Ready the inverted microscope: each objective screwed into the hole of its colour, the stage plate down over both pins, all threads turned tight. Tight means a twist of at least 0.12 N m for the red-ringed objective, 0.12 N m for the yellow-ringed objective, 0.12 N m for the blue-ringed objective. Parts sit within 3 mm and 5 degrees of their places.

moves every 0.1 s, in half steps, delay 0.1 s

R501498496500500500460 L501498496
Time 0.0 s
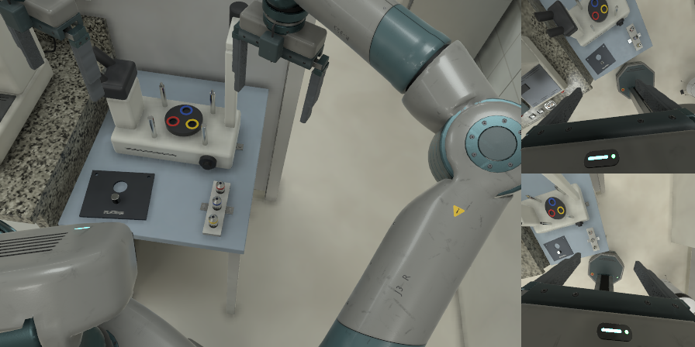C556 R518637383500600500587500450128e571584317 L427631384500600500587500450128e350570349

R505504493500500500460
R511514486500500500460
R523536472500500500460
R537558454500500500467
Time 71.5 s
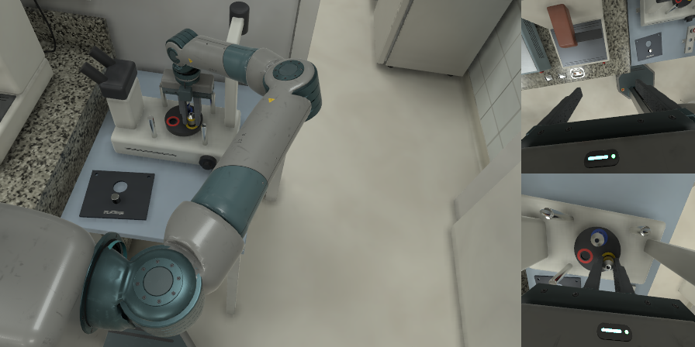C556 R470728447500600500598500480024e529635390 L342631392500600500599500486128e283570330

R504498499501640502500
R504498499501640502500e493490504
R504498499501640502500
R503498497500640500500
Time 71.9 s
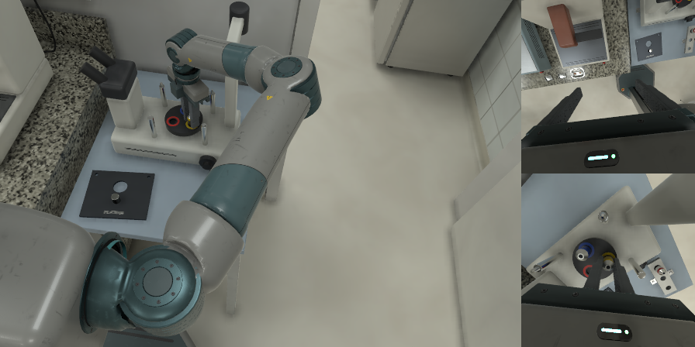C556 R470728447500600500556500417024e528634390 L342631392500600500599500486128e283570330

R503498497500640500500
R503498497500640500500
R503498497500640500500e492488502
R503498497500640500500
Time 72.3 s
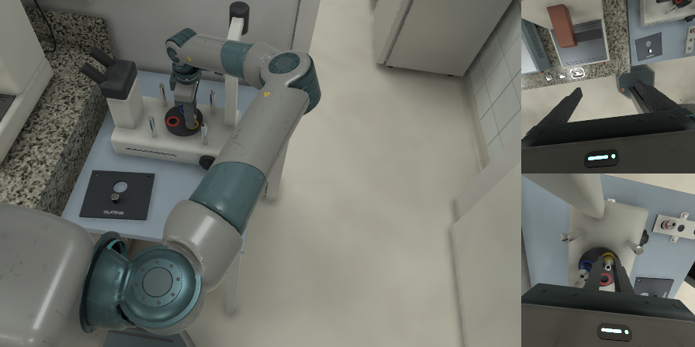C556 R470728447500600500481500402024e527632390 L342631392500600500599500486128e283570330

R503498497500640500500
R503498497500640500500
R503498495500640500500
R503498495500640500500e488482503
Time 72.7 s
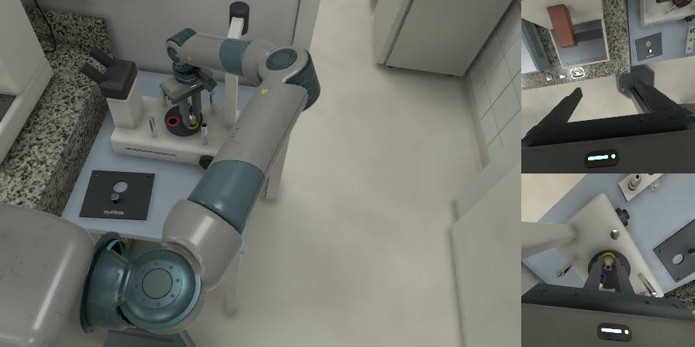C556 R470728447500600500417500444024e526630390 L342631392500600500599500486128e283570330

R503498495500640500500
R503498495500640500500
R503498495500640500500
R503498495500640500500
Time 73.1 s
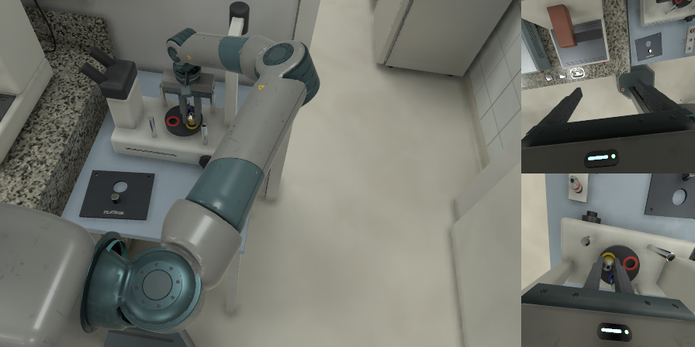C556 R470728447500600500402500519024e525627391 L342631392500600500599500486128e283570330

R503498495500632500500
R501498496500596500500
R501498496500554500500
hold
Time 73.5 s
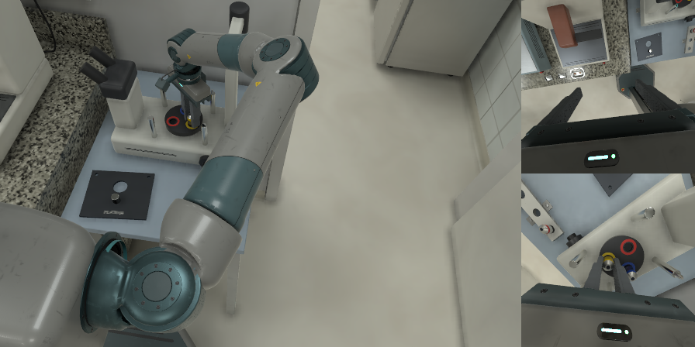C556 R470728447500600500434500575024e524624391 L342631392500600500599500486128e283570330

hold
hold
hold
R501498496500454500510e500504500
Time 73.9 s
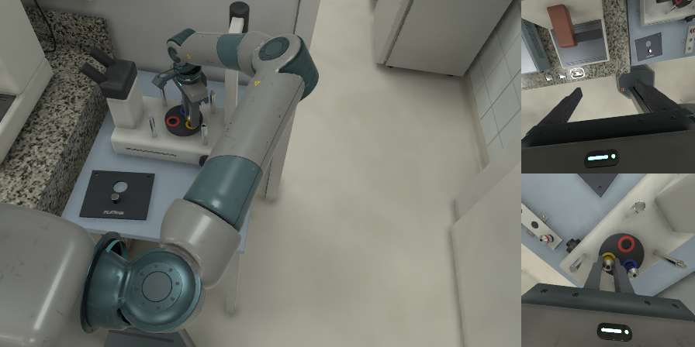C556 R470728447500600500447500585024e523624391 L342631392500600500599500486128e283570330

R501498496500406500507
R501498498500368500500
R501498498502356499500
R502498499502352499500
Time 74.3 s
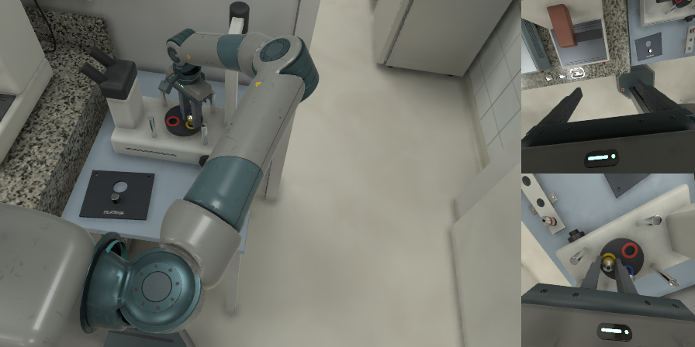C556 R470728447500600500425500566031e524625391 L342631391500600500599500486128e283570330

R501498498500352500500e506522500
R501498498500352500500
R501498498500352500500
R501500498500352500500
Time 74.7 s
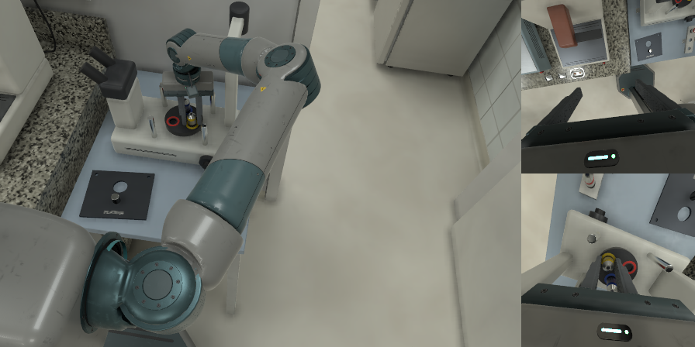C556 R470728447500600500402500480031e526628390 L342631392500600500599500486128e283570330

R501500498500350500500e504514499
R501498498500350500500
R501498498500350500500
R501498498500352500500
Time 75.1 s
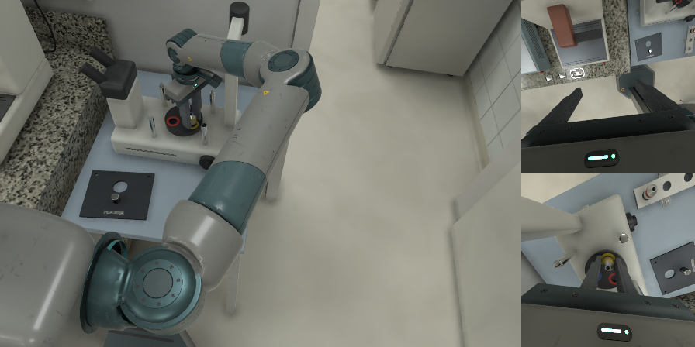C556 R470728447500600500449500414031e527631390 L342631392500600500599500486128e283570330

R501498498500352500500
R501498498500352500500
R503498497500352500500e502510499
R501498498500352500500
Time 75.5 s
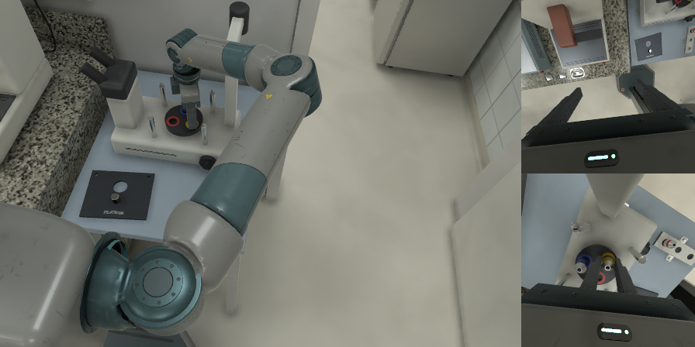C556 R470728447500600500519500402031e528633390 L342631392500600500599500486128e283570330

R501498498500352500500
R501498498500350500500
R501500498500366500469
R501500498500442500500
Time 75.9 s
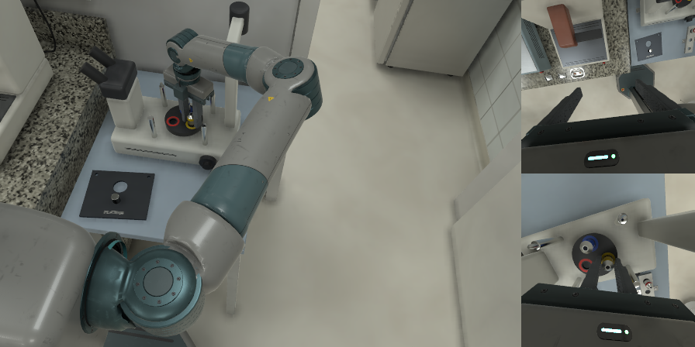C556 R470728447500600500586500448031e529635390 L342631392500600500599500486128e283570330

R501498498500532500500e493496504
R501498498500604500500
R501498498500636500500
R503498497500644500500
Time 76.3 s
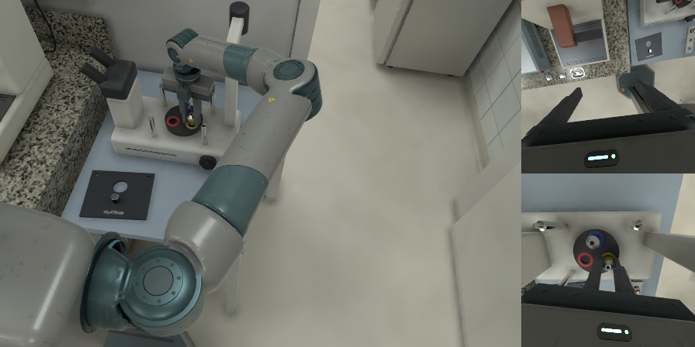C556 R470728447500600500596500473024e529635390 L342631392500600500599500486128e283570330

R503498497500646500500e494488502
R503498497500646500500
R503498497500646500500
R503498497500648500500
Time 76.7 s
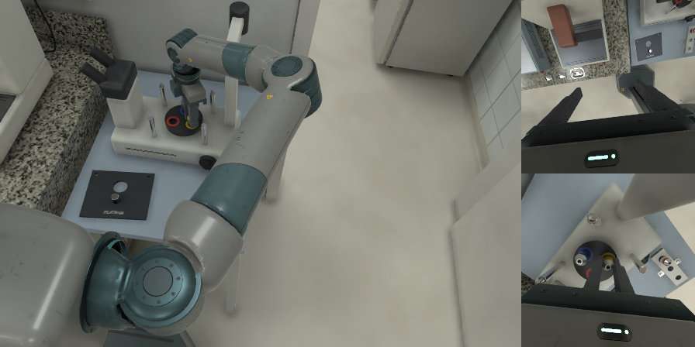C556 R470728447500600500539500408024e528633390 L342631392500600500599500486128e283570330

R503498497500648500500e492488502
R503498497500648500500
R503498497500646500500
R503498497500646500500
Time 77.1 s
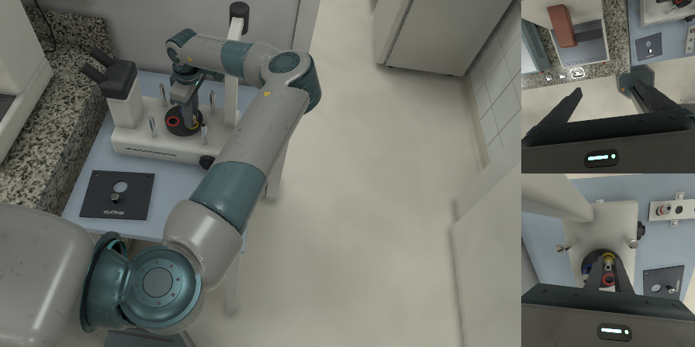C556 R470728447500600500468500405024e527631390 L342631392500600500599500486128e283570330

R503498495500646500500e490486503
R503498495500646500500
R503498495500646500500
R503498495501646502500e488480503
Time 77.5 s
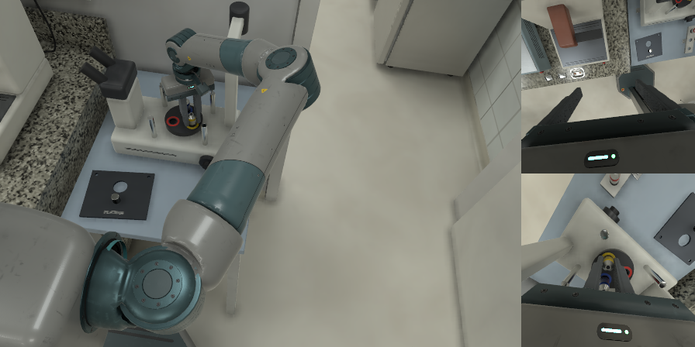C556 R470728447500600500405500468024e526629390 L342631392500600500599500486128e283570330

R503498495501648502500
R503498495500648500500
R503498495500640500500
R501498496500602500500
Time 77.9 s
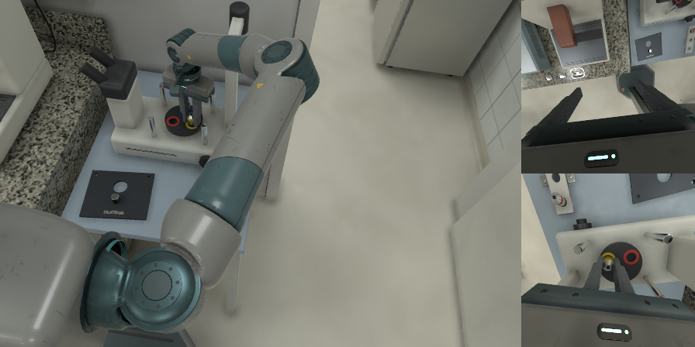C556 R470728447500600500412500547024e524625391 L342631392500600500599500486128e283570330

R503498497500558500500
hold
hold
R503498497
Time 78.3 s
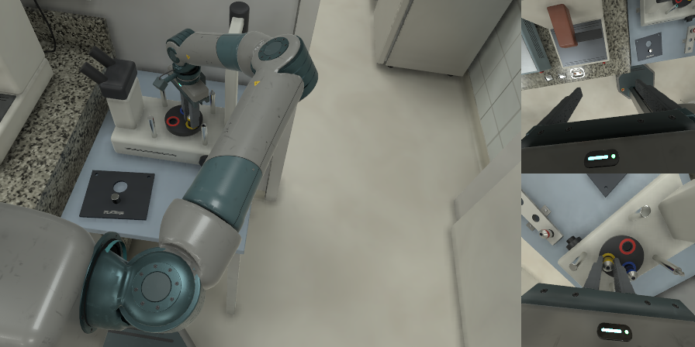C556 R470728447500600500440500580024e523624391 L342631392500600500599500486128e283570330

hold
R503498497500502500510
R503498497500502500507
hold
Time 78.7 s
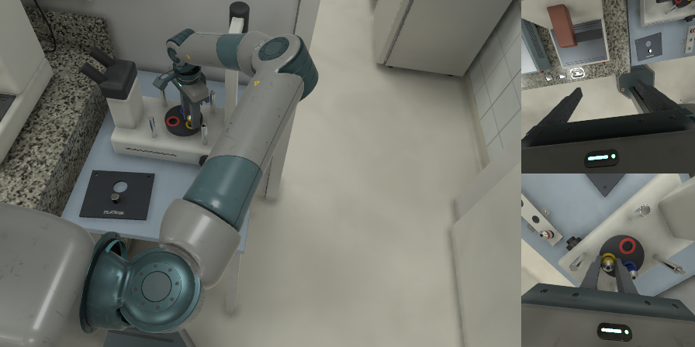C556 R470728447500600500441500580032e523624391 L342631392500600500599500486128e283570330

hold
R499494498500490500500
R499486498500468500500
R501468498500436500500
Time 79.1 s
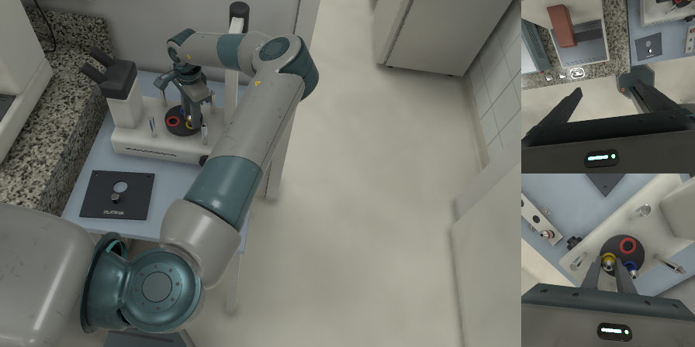C556 R471728447500600500441500580031e524624391 L342631392500600500599500486128e283570330

R501448498502402499500
R503424495502378499500
R504406493500364500500
R513404480500360500500e529466478
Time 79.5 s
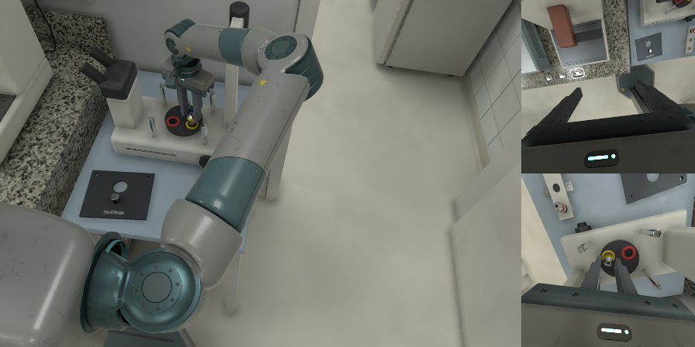C556 R470720447500600501407500537031e525622389 L342631392500600500599500486128e283570330

R521418461500358500500e542468470
R536444434500358500512e563478458
R549472411500358500500e578492450
R559496393498358499500
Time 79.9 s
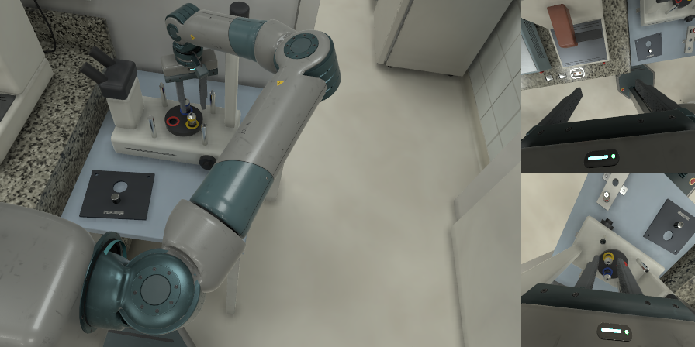C556 R474707440500600501408501460043e532616385 L342631392500600500599500486128e283570330

R562516384498358501500
R561536387498360501500
R556558392498360501500e578544444
R551578404498360499500e562548454
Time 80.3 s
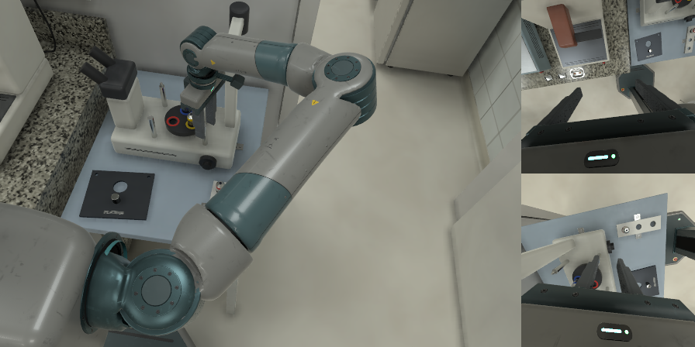C556 R484710423500600501464501407043e547618374 L342631391500600500599500486128e283570330

R544594416499358498500e552550461
R537596428499358498500e540552471
R528590443498358501500e528552480
R522574457498360501500e519542487
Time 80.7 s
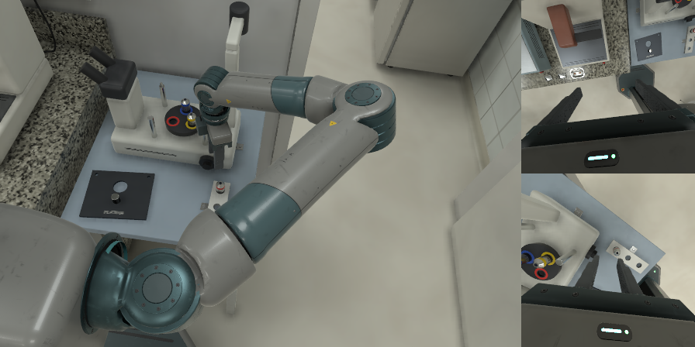C556 R490723411500600501532501405043e557626367 L342631392500600500599500486128e283570330

R515556469498360501500e511532493
R509538479500370500500e502516499
R507522486502390499500
R504512491502424499500
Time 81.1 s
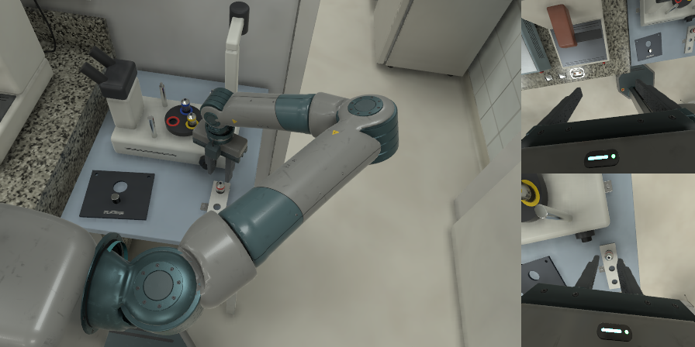C556 R493734405500600500593500463043e560632365 L342631392500600500599500486128e283570330

R503504495500458500500
R501502498500482500500
hold
hold
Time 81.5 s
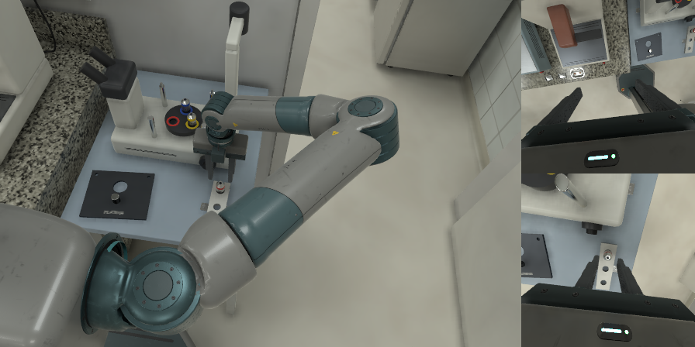C556 R493735404500600500599500488043e560632365 L342631392500600500599500486128e283570330

hold
hold
hold
R499498498
R498498499
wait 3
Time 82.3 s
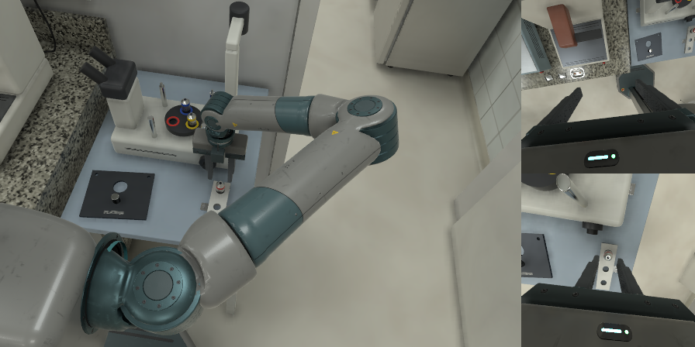C556 R493735404500600500599500488043e560632365 L342631392500600500599500486128e283570330

hold
R501510498
R499524498
R499548498
R499562498
R499564498
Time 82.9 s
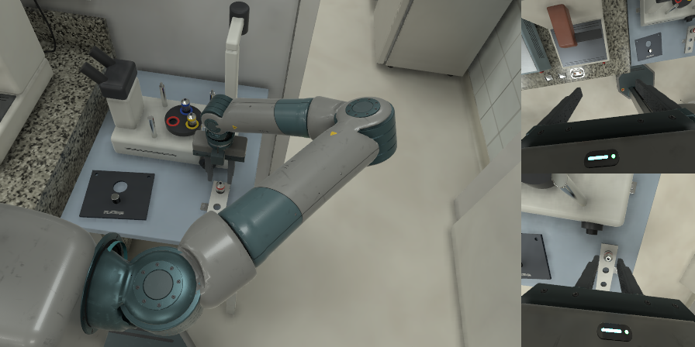C556 R493739404500600500599500488043e559634366 L342631391500600500599500486128e283570330

R499556498
R499540498
R502526499
R501514498
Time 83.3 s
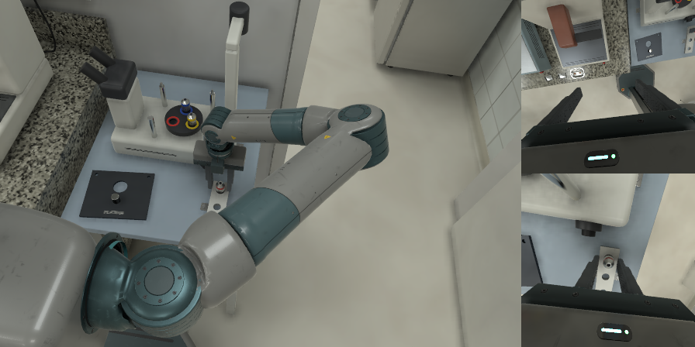C556 R493748404500600500599500488043e558640368 L342631392500600500599500486128e283570330

hold
hold
R499498498500500500460
R499498498500500500460
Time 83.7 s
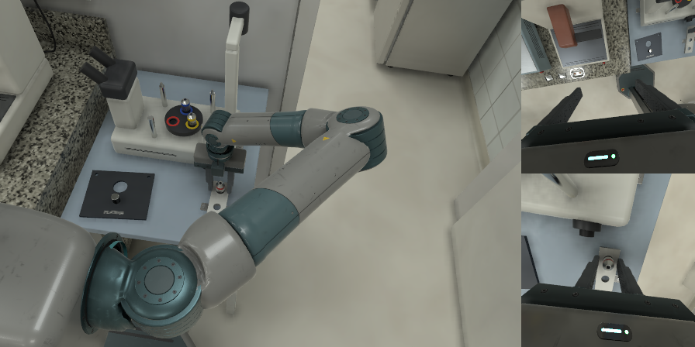C556 R493750404500600500599500488043e558642368 L342631392500600500599500486128e283570330

R499498498500500500463
hold
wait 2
R499490498e497486503
R499478498e500482500
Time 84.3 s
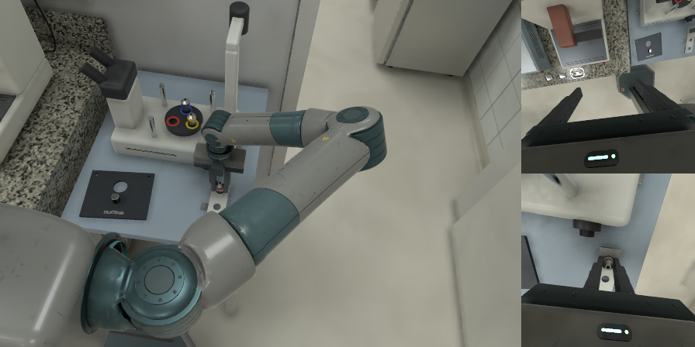C556 R493750404500600500599500488024e558642368 L342631392500600500599500486128e283570330

R500454500e501468498
R500432500
R499402502500494500500
R495378505500486500500
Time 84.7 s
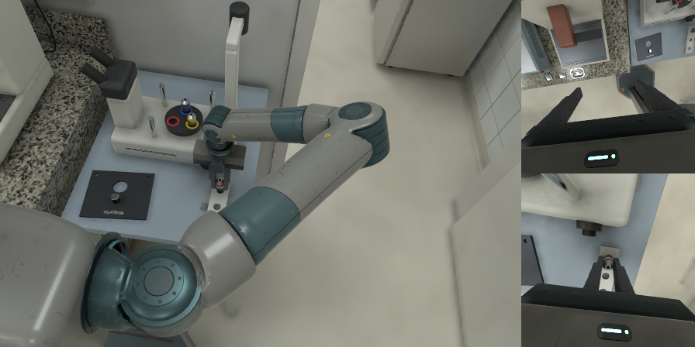C556 R493745404500600500599500488024e558638367 L342631392500600500599500486128e283570330

R485366514500476500500
R476366525499468498500e483420505
R460376544499464498500
R446390562499462498500
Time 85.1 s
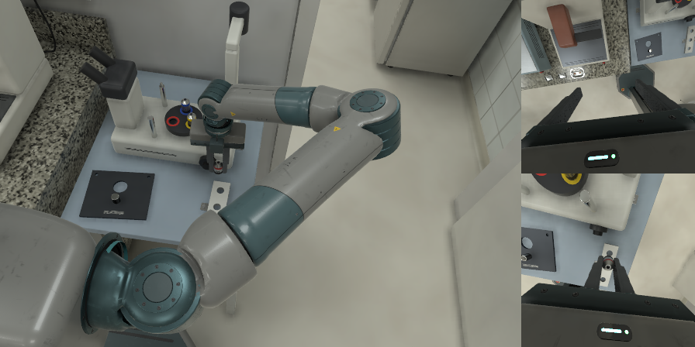C556 R491725407500600501600500499024e559627365 L342631391500600500599500486128e283570330

R430414581498462501500
R419438594498460501500
R413464602500460500500
R410480607502460499500e395504580
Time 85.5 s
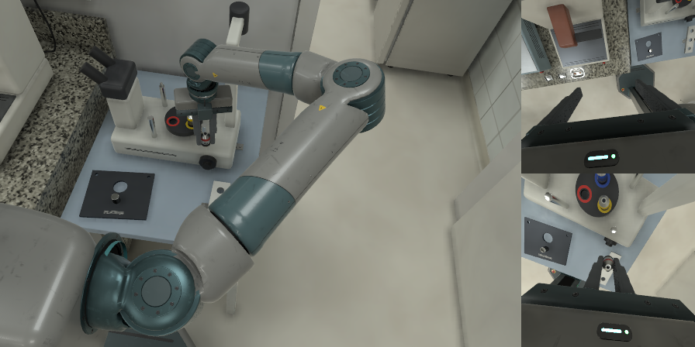C556 R481710418500600499598500520024e549618373 L342631392500600500599500486128e283570330

R408490607502462499500e388510577
R410498607502462501500e387516572
R417514599502462501500
R428532585502462501500
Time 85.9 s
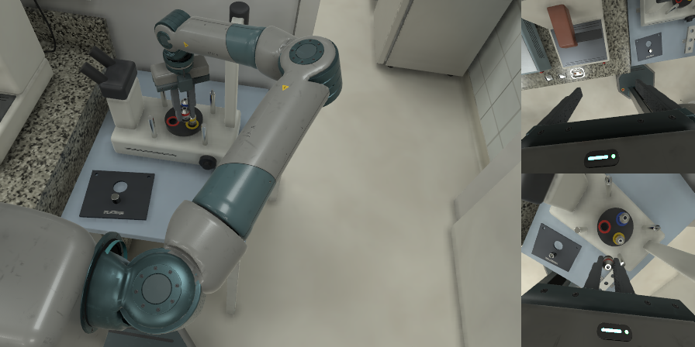C556 R466708436500600499591500541024e531619386 L342631392500600500599500486128e283570330

R450546561504466501500
R470554537504474501500
R490544515504484501500
R499532504502492499500
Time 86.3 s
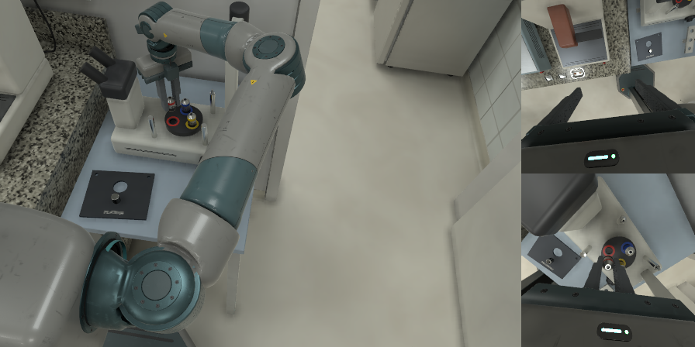C556 R456714448500600499581500558024e519626393 L342631392500600500599500486128e283570330

R502516499
hold
hold
hold
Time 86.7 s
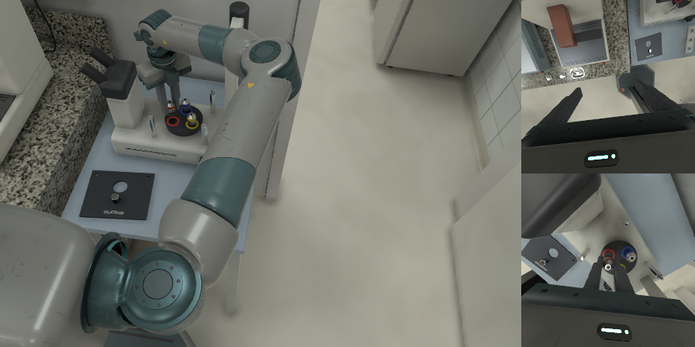C556 R456718449500600500579500561024e518629394 L342631391500600500599500486128e283570330

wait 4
R503496497
hold
hold
R503510497
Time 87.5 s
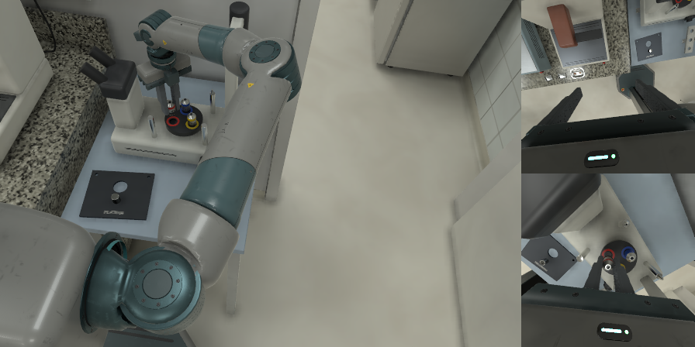C556 R456718449500600500579500561024e518629394 L342631392500600500599500486128e283570330

R503524497
R503540497
R502544499
R502538499
